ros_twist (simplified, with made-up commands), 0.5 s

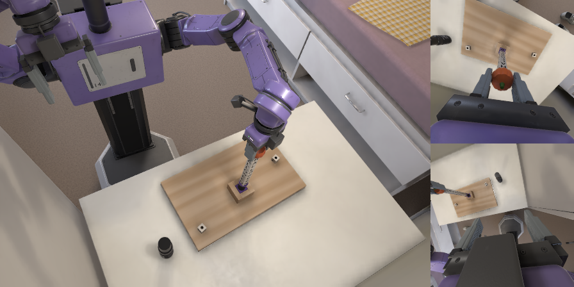R 427 -101 533, 38 10 -92, 2 -99 -10, 94. L 603 264 324, 1 0 -100, -27 96 0, 44. Base. Camera 895 -52 1042, -42 27 -87, 41 91 8

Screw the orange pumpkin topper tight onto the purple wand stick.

right_twist: {linear: {x: 0.000, y: 0.000, z: 0.000}, angular: {x: 0.00, y: 0.00, z: 0.00}}
right_gripper: {position: 0.094}
left_twist: {linear: {x: 0.001, y: -0.001, z: -0.006}, angular: {x: 0.00, y: 0.00, z: 0.00}}
left_gripper: {position: 0.034}
cmd_vel: {linear: {x: 0.000, y: 0.000}, angular: {z: 0.000}}
